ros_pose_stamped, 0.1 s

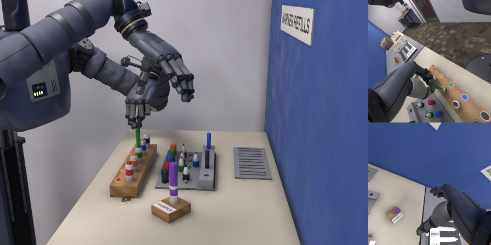R 580 -131 324, 0 0 -100, 100 0 0, 96, tips 15 -12 123, 21 106 124, 4 106 125, -13 107 122, -28 104 102. L 380 88 160, 0 1 -100, 2 100 1, 5, tips 15 -37 124, 23 -56 125, 6 -58 125, -10 -42 59, -21 -40 54. Base. Camera 945 -867 517, -38 87 -31, 92 39 -1
right_pose: {position: {x: 0.5799, y: -0.1310, z: 0.3238}, orientation: {x: -0.707, y: -0.707, z: 0.000, w: 0.000}}
right_gripper: {position: 0.0960}
right_thumb: {thumb_x: 0.0150, thumb_y: -0.0120, thumb_z: 0.1231}
right_index: {index_x: 0.0211, index_y: 0.1056, index_z: 0.1242}
right_middle: {middle_x: 0.0040, middle_y: 0.1063, middle_z: 0.1253}
right_ring: {ring_x: -0.0125, ring_y: 0.1067, ring_z: 0.1216}
right_little: {little_x: -0.0281, little_y: 0.1044, little_z: 0.1022}
left_pose: {position: {x: 0.3803, y: 0.0882, z: 0.1600}, orientation: {x: 0.008, y: 1.000, z: 0.003, w: 0.000}}
left_gripper: {position: 0.0053}
left_thumb: {thumb_x: 0.0147, thumb_y: -0.0365, thumb_z: 0.1243}
left_index: {index_x: 0.0235, index_y: -0.0559, index_z: 0.1253}
left_middle: {middle_x: 0.0064, middle_y: -0.0577, middle_z: 0.1251}
left_ring: {ring_x: -0.0099, ring_y: -0.0415, ring_z: 0.0591}
left_little: {little_x: -0.0213, little_y: -0.0403, little_z: 0.0536}
base: {forward: 0.0000, left: 0.0000, turn_left: 0.000}

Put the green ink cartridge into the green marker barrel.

right_pose: {position: {x: 0.5799, y: -0.1311, z: 0.3237}, orientation: {x: -0.707, y: -0.707, z: 0.000, w: 0.000}}
left_pose: {position: {x: 0.3801, y: 0.0890, z: 0.1519}, orientation: {x: 0.008, y: 1.000, z: 0.001, w: 0.001}}
left_gripper: {position: 0.0000}
left_thumb: {thumb_x: 0.0157, thumb_y: -0.0424, thumb_z: 0.1227}
left_index: {index_x: 0.0230, index_y: -0.0533, index_z: 0.1249}
left_middle: {middle_x: 0.0062, middle_y: -0.0547, middle_z: 0.1239}
left_ring: {ring_x: -0.0100, ring_y: -0.0417, ring_z: 0.0587}
left_little: {little_x: -0.0216, little_y: -0.0402, little_z: 0.0546}
base: {forward: -0.0001, left: 0.0000, turn_left: 0.000}
